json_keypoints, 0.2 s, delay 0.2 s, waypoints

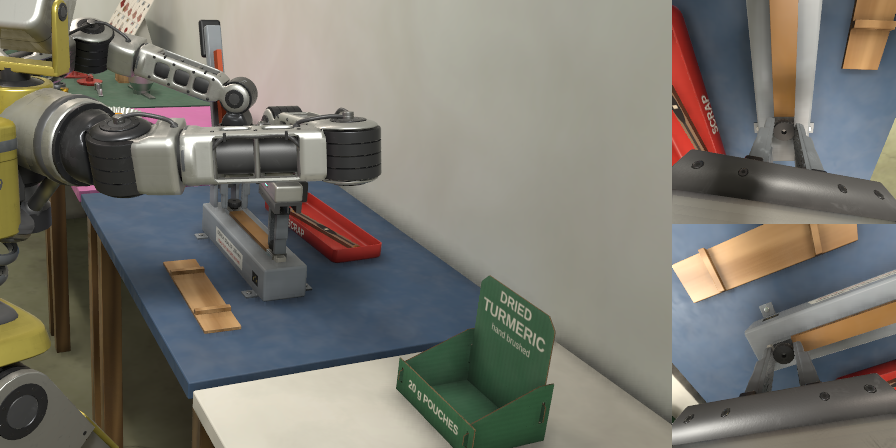R 386 -218 87, 0 0 -100, 58 82 0, 27. L 492 -21 86, 0 1 -100, -75 66 0, 27. Base. Camera -693 -1089 640, 77 54 -35, 59 -80 8
{"right": {"points": [386.1, -218.3, 207.3, 372.7, -237.3, 87.3, 400.0, -198.8, 87.4]}, "left": {"points": [492.2, -21.4, 206.5, 474.6, -5.2, 86.6, 510.0, -36.3, 86.4]}, "base": [0.0, 0.0, 0.000]}

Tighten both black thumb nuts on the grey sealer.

{"right": {"points": [385.9, -217.9, 207.7, 361.7, -229.5, 87.7, 410.6, -206.1, 87.8]}, "left": {"points": [492.4, -21.1, 207.0, 483.3, 4.9, 87.1, 501.7, -46.0, 86.9]}, "base": [-0.3, 0.0, 0.000]}
